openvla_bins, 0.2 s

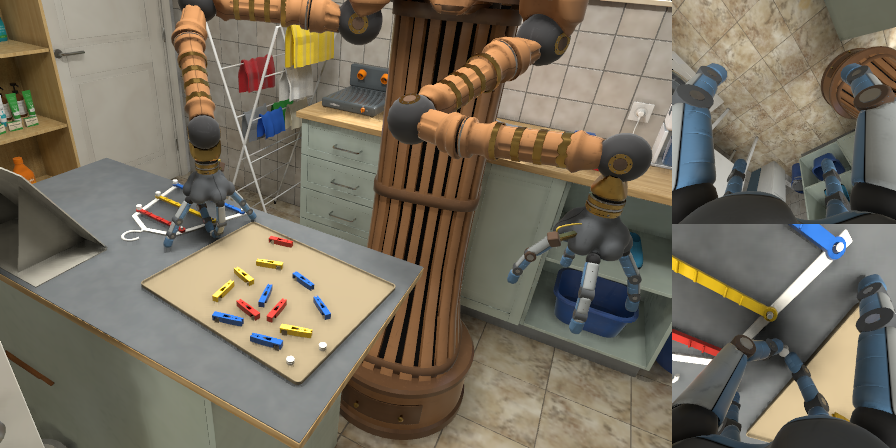R -343 16 1296, -6 86 51, 65 42 -64, 10, tips 0 -15 178, 128 0 171, 0 15 178, -128 0 171. L 469 131 930, -6 86 51, -94 -21 25, 195, tips 0 110 179, 110 0 179, 0 -110 179, -110 0 179. Base. Camera 704, 6 -86 -50

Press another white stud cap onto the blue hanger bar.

130 117 123 128 130 129 0 128 128 128 127 128 128 128 128 128 132 128 130 128 128 128 128 128 128 255 128 128 128 128 128 128 128 128 128 128 128 128 128 128 128
